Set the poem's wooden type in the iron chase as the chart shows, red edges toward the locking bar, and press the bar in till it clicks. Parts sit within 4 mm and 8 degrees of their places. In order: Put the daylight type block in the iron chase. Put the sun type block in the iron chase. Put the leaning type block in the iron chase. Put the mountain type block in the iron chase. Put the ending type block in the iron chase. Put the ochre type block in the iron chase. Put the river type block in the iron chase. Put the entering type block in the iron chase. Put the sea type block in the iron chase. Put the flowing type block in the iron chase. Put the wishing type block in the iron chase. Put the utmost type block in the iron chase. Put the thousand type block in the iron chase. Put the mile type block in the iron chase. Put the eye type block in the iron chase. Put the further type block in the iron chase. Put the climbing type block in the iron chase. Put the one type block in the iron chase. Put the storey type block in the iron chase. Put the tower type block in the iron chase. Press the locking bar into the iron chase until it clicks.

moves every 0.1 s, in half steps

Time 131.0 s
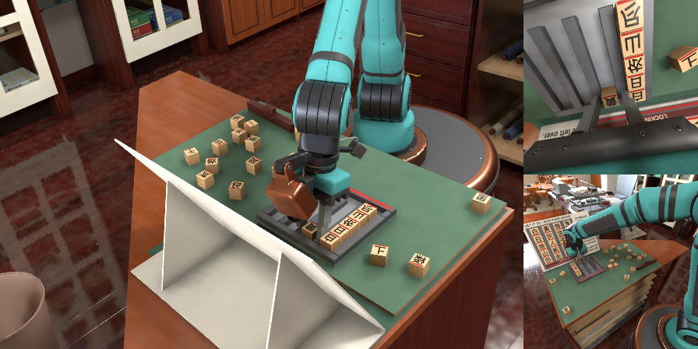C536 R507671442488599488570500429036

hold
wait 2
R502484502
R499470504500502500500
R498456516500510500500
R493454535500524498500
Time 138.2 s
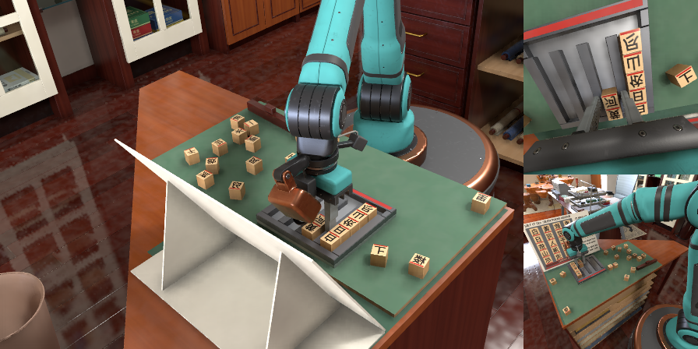C536 R511672447500600500570500429036

hold
R502484502
R501472504500502500500
R500458512498510500500
R498454528500524500500
R495462556500548500500
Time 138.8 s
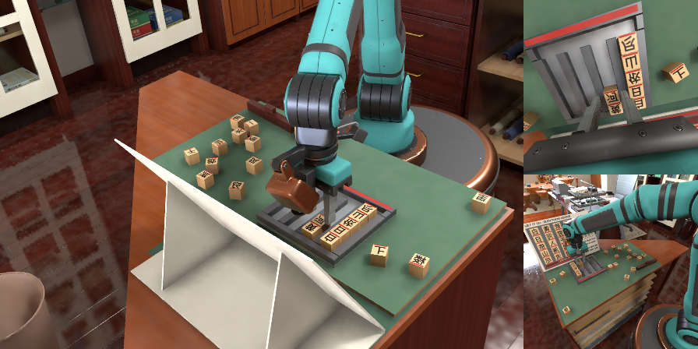C536 R511667448500600500566500425036

R494474580500572500500
R493486598500588500500
R492492604500596500500
R492494606500598500500
R492496606500598500500
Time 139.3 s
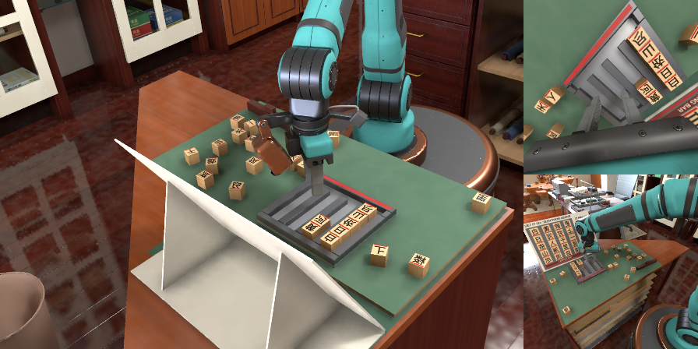C536 R510664464500600500521500402036

R494496606500598500500
R492498606500598500500
R492500606502596500500
R492504602502594500500
R493510584502576500500
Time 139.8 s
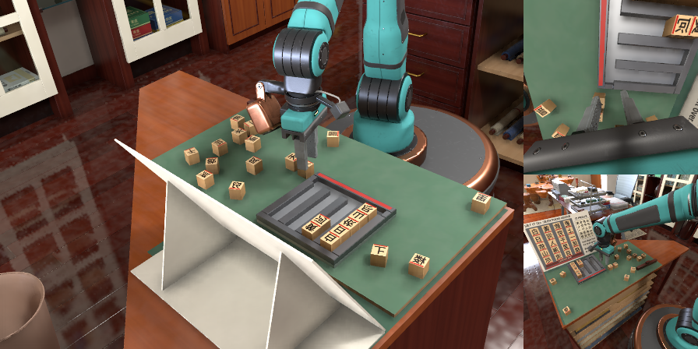C536 R508664488500600499448500415036

R496514562502556500500
R499510534500530500500
R500504516
hold
hold
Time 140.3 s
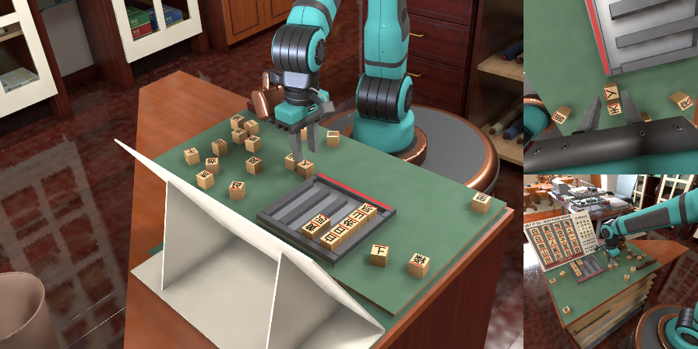C536 R507666495500600499428500431036

hold
R500514502
R500530500
R500538500
R500536500
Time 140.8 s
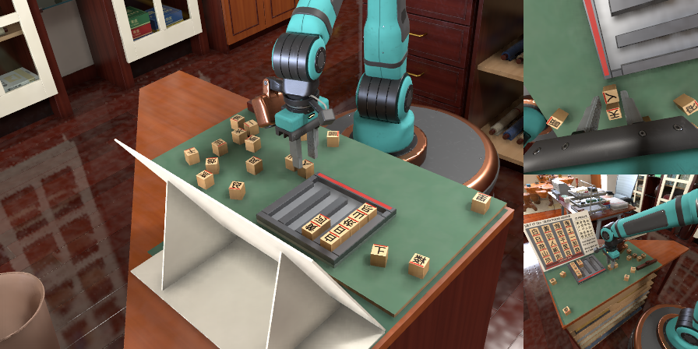C536 R507670495500600500428500430036

R500524502
R500516502
hold
hold
hold
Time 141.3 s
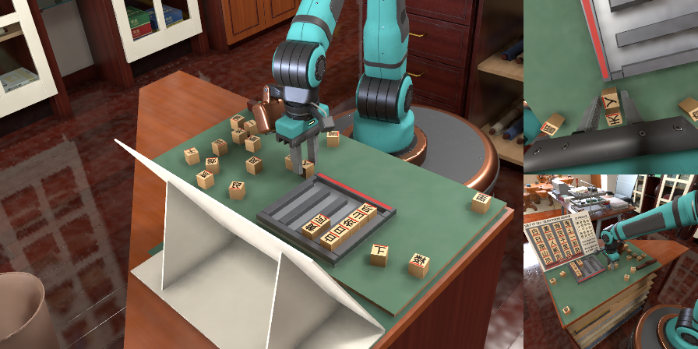C536 R507674495500600500428500430036

R502496502500500500464
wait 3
R500498502
hold
hold
R500486502
R502472502
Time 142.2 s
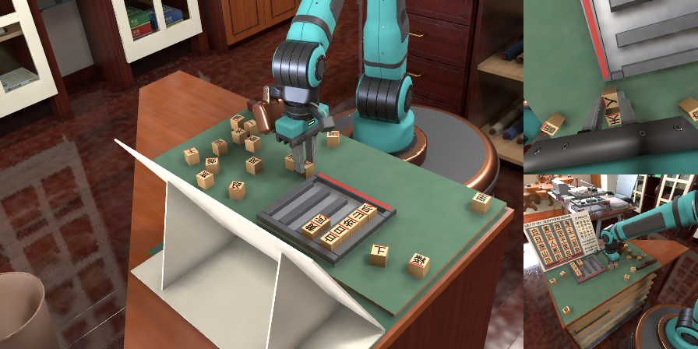C536 R507673495500600500428500430025

R502450502
R502438500
R504434488
R509442469
R520458434
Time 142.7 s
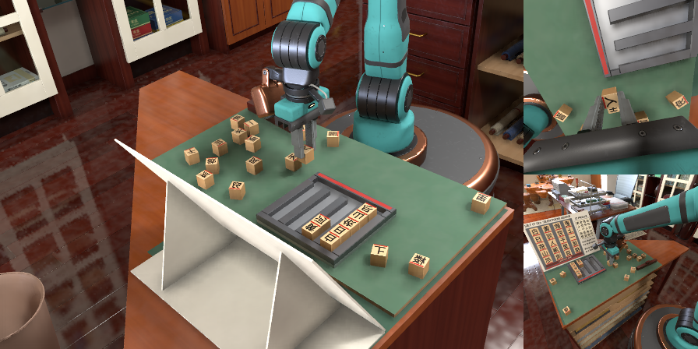C536 R507662494500600500428500430025

R530472399
R537486376
R541494367
R541500365
R540506371
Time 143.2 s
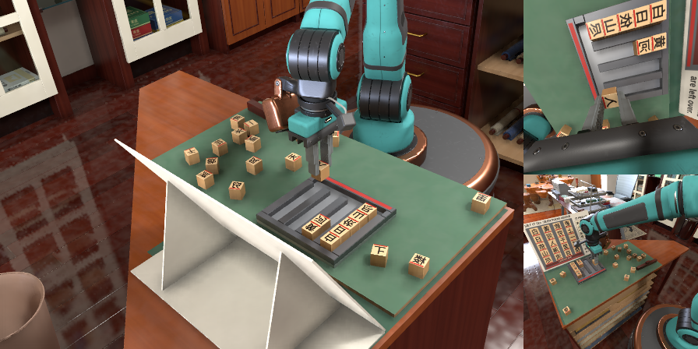C536 R514659470500600500428500430025

R533512394
R524516425
R514512462
R506506485
hold
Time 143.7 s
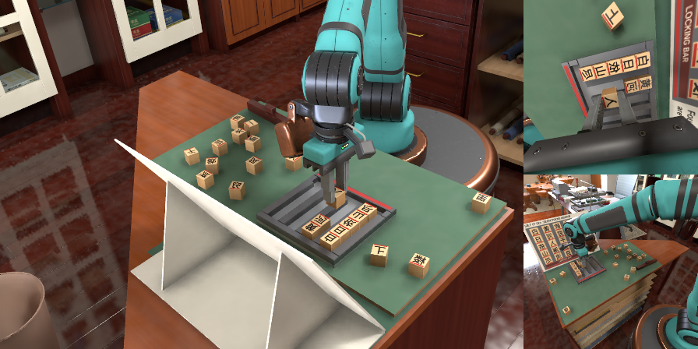C536 R519662455500600500428500430025

hold
hold
hold
R502512502
R502526502
R502538502
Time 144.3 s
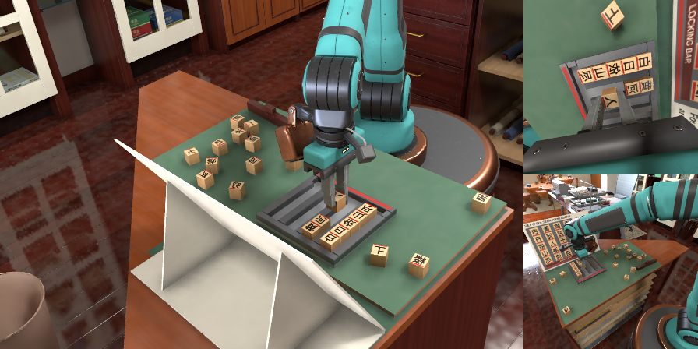C536 R519665454500600500428500430025

R502538502
R501532504
R502524502
R502516502
R500508502500500500514
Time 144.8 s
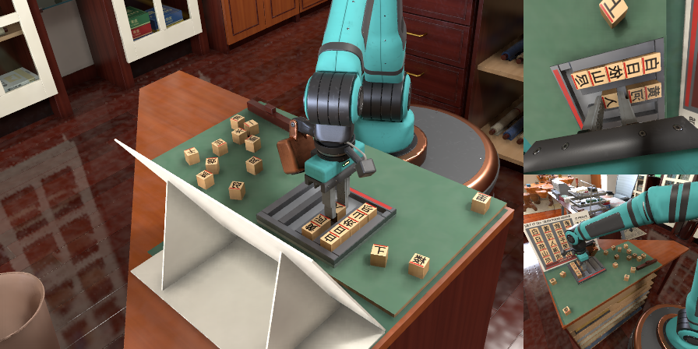C536 R519671455500600500428500430026

R500502502500500500508
hold
hold
R502498502
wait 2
R500484502
R499472504
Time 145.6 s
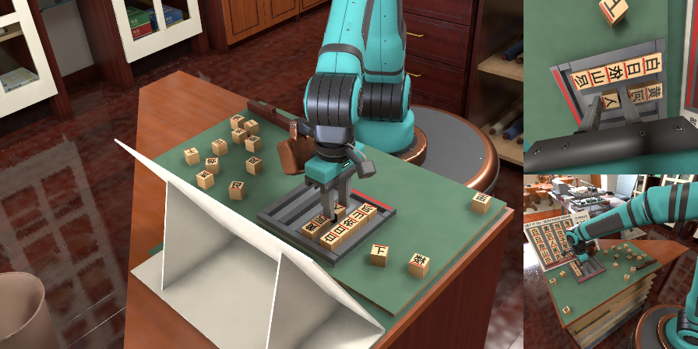C536 R519671455500600500428500430033

R493458517500506500500
R484454536500514500500
R465460569500530500500
R448472601500544500500
R434484625500556500500
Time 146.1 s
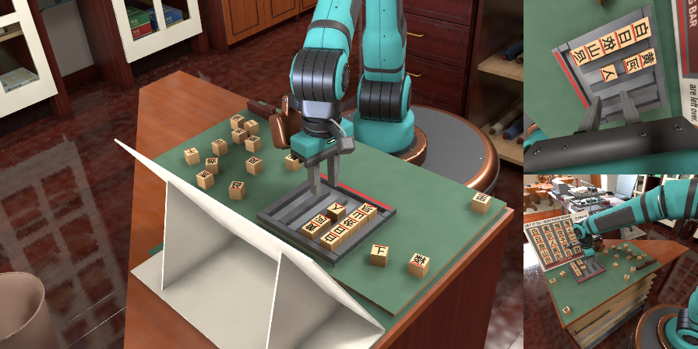C536 R514664463500600500420500441033

R431492635500560500500
R430496637500562502500
R430498637502562502497
R430498637502562502500
R430498637502560500500
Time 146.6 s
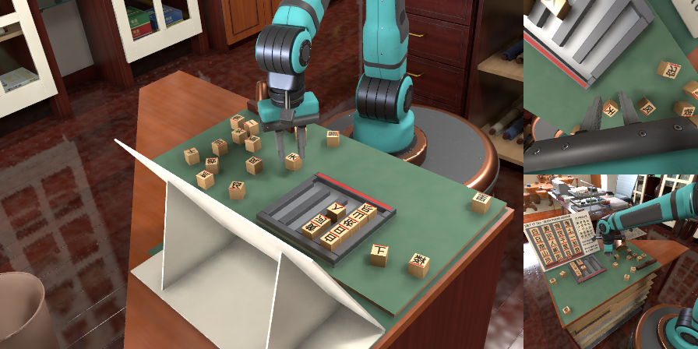C536 R499663493500600499401500484030

R430498637502560500500
R430498637502562500500
R428498637502562500500
R428498637502562502500
R428498637502562502500
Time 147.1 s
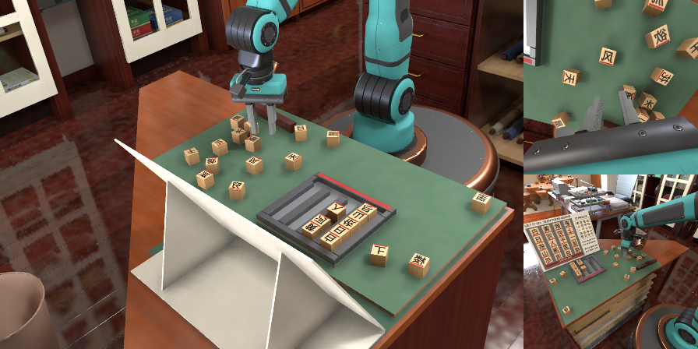C536 R484663520500600499404501527030

R430498637502562502500
R430500637502562500500
R433504633502558500500
R445512609502548500500
R459514579502534502500
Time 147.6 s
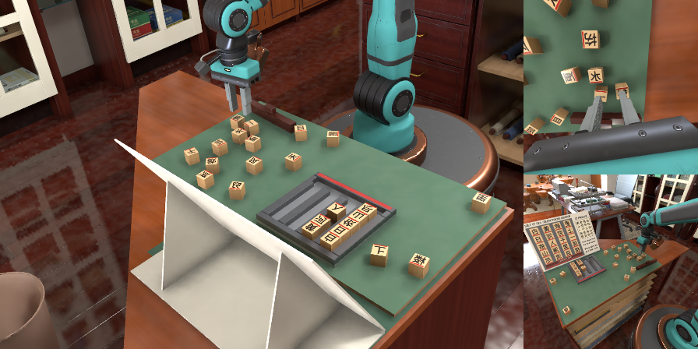C536 R471665546501600499422501562030

R479510543502520502500
R491506521
hold
hold
hold
hold
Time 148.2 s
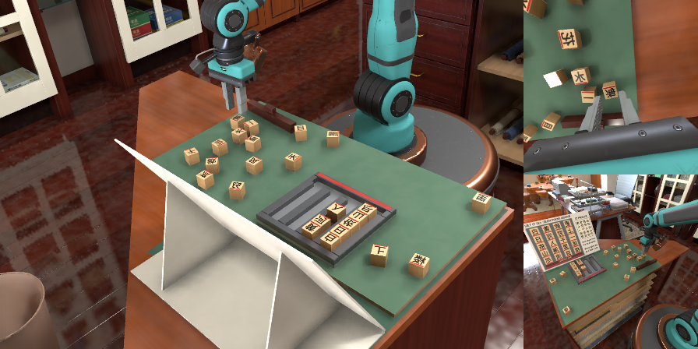C536 R469666550500600500426500567030

R500512500
R500528498
R500538498
R500536500
R500526500
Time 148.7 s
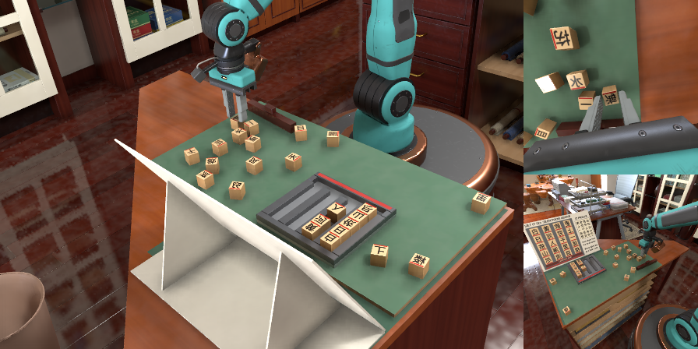C536 R468672549500600500426500567030

R500516502
hold
hold
R502498500
R502498500500500500470
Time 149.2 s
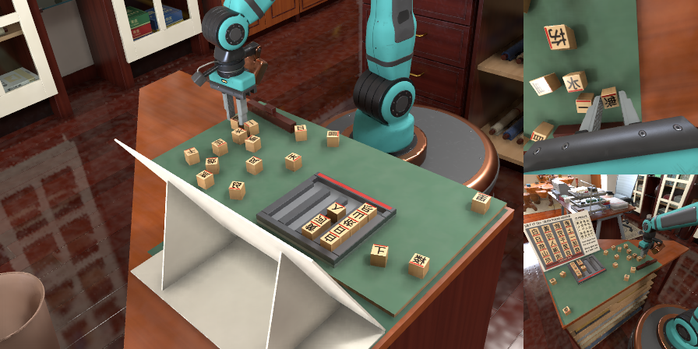C536 R468673549500600500426500567029

hold
hold
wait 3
R502486500
R502472500
R502450500
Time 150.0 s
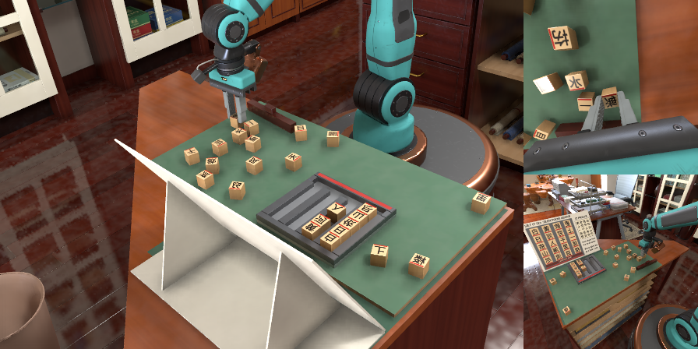C536 R468671549500600500426500567025

R502438500500498500500
R507436491500488500500
R516442476500474500500
R534458449500448500500
R548472424500426500500
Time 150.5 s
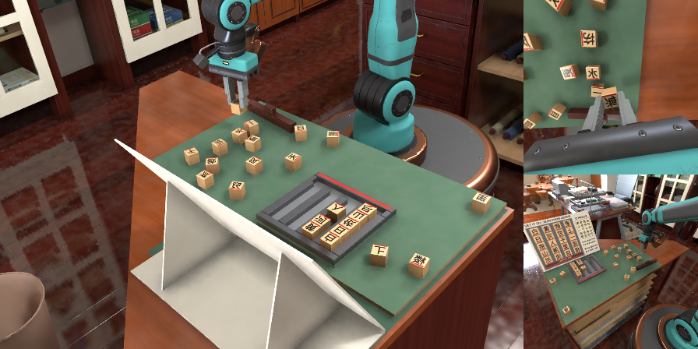C536 R471660545499600500415499553025

R559486406500408500500
R564494399500402498500
R565498397498400498500
R567498397498398498500
R564498399498398500500
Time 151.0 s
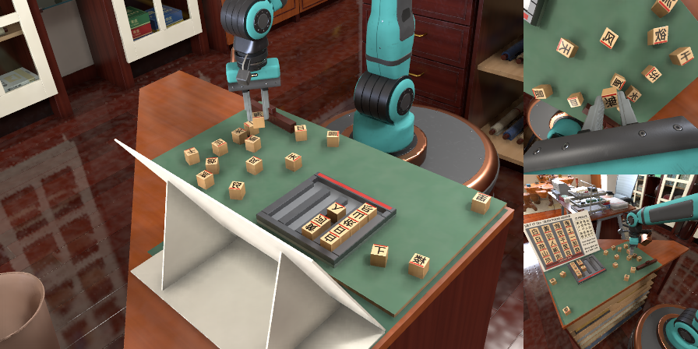C536 R484659524500600501401500486025

R566498399498398500500
R564498399498398500500
R565498397498398498500
R565498397498398498500
R567500397498398498500
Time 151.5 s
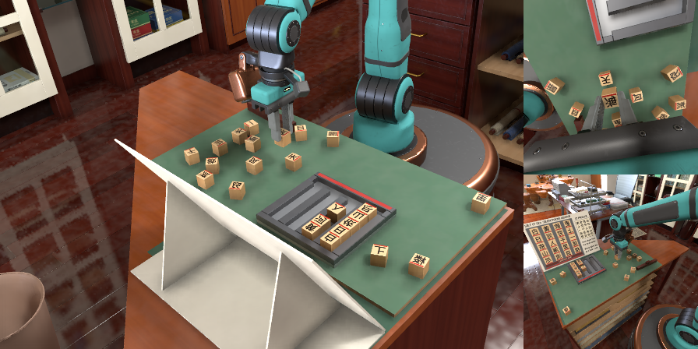C536 R496659505500600501430500429025

R567498397498398500500
R564498399498398500500
R564498399498400500500
R564498399498400498500
R565498397498400498500
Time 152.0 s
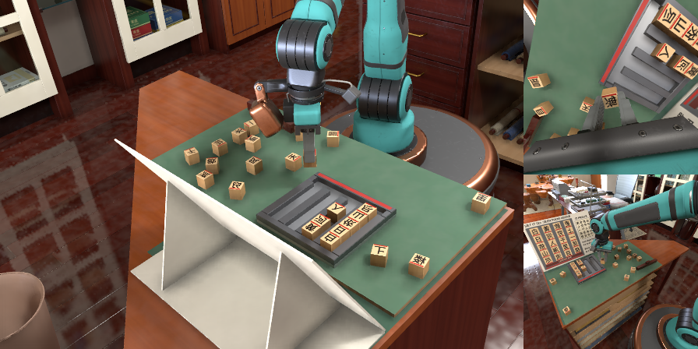C536 R509659484500600501494501400025

R564500399498398498500
R564502399498398500500
R562508402498402500500
R551512421498420500500
R535516443498442498500
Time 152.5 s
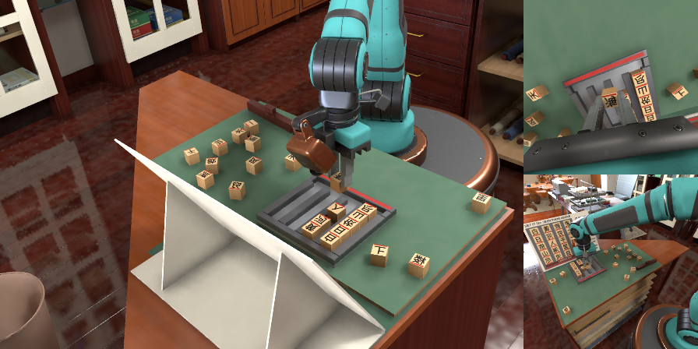C536 R522660464500600501559501419025

R519512471498468498500
R508506487
hold
hold
hold
R502512502
